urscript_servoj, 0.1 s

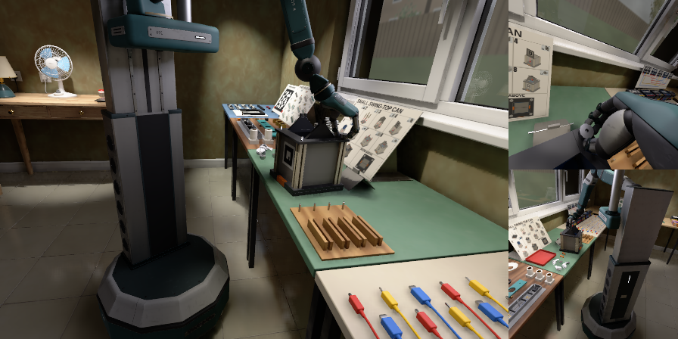R joints -36 66 94 -21 29, 539 389 902, -7 31 -95, 97 24 0, 14, tips 10 31 123, 24 62 125, 6 58 123. Torso joints 829. Base. Camera 959 -397 1095, -68 64 -36, 67 74 5
servoj([-0.6354, 1.1539, 1.6425, -0.3673, 0.5019])
rq_move(217)
set_thumb([0.010, 0.031, 0.123])
set_index([0.024, 0.062, 0.125])
set_middle([0.006, 0.058, 0.123])
set_torso([0.829])
set_base([0.000, 0.000, 0.0000])

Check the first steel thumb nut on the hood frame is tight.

servoj([-0.6374, 1.1567, 1.6355, -0.3672, 0.5079])
rq_move(211)
set_thumb([0.009, 0.028, 0.123])
set_index([0.024, 0.065, 0.125])
set_middle([0.006, 0.061, 0.124])
set_base([0.000, 0.000, 0.0002])
